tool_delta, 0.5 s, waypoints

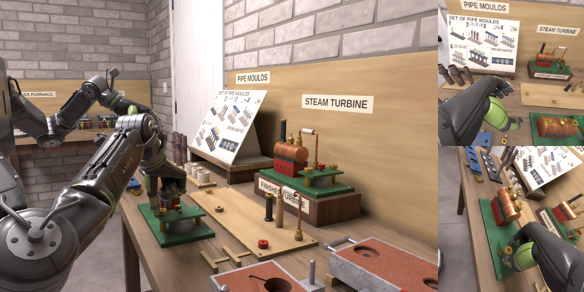R -134 276 705, 1 100 0, 34 0 94, 12, tips 16 27 125, 15 65 126, 7 44 70, -9 39 63, -21 41 57. L -222 138 1004, 45 77 -46, -71 0 -71, 62, tips 15 -8 124, 21 -85 125, 4 -86 126, -13 -86 122, -28 -88 109. Camera 1196, 0 18 98, 100 1 0

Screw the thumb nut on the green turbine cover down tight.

R500501501500500500488t488510499i512490499m500500499r500500500l500500500 L500500500t500500500i500500500m500499500r500499500l500501500
